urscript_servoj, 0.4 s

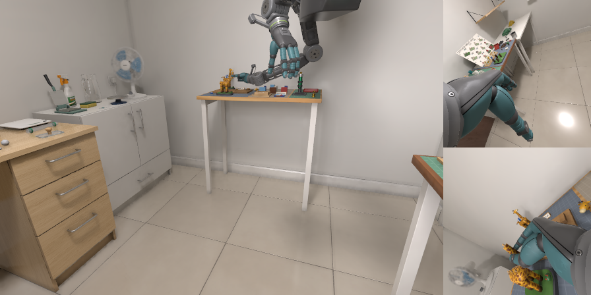R joints -28 12 11 95 88 47 31, 387 -546 949, 96 -29 2, -29 -96 -5, 4, tips 16 32 124, 16 59 126, 7 44 68, -10 41 60. L joints -46 105 7 140 -124 90 -6, 272 409 1017, 7 -4 -100, 27 -96 6, 96, tips 15 12 123, 21 -106 124, 4 -106 125, -13 -107 122. Torso joints 507. Base. Camera 443 1232 1063, 3 -94 -34, -100 -1 -3
servoj([-0.4873, 0.2182, 0.1906, 1.6538, 1.5374, 0.8152, 0.5361]) # right
rq_move(244) # right
set_thumb([0.016, 0.032, 0.124]) # right
set_index([0.016, 0.059, 0.126]) # right
set_middle([0.007, 0.044, 0.068]) # right
set_ring([-0.010, 0.041, 0.060]) # right
servoj([-0.8020, 1.8241, 0.1262, 2.4408, -2.1641, 1.5769, -0.1078]) # left
rq_move(0) # left
set_thumb([0.015, 0.012, 0.123]) # left
set_index([0.021, -0.106, 0.124]) # left
set_middle([0.004, -0.106, 0.125]) # left
set_ring([-0.013, -0.107, 0.122]) # left
set_torso([0.507])
set_base([0.000, 0.000, 0.0000])

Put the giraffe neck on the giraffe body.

servoj([-0.4432, 0.2309, 0.1666, 1.6023, 1.4888, 0.8364, 0.5566]) # right
rq_move(255) # right
set_thumb([0.016, 0.037, 0.123]) # right
set_index([0.017, 0.053, 0.125]) # right
servoj([-0.8001, 1.8228, 0.1243, 2.4412, -2.1648, 1.5776, -0.1085]) # left
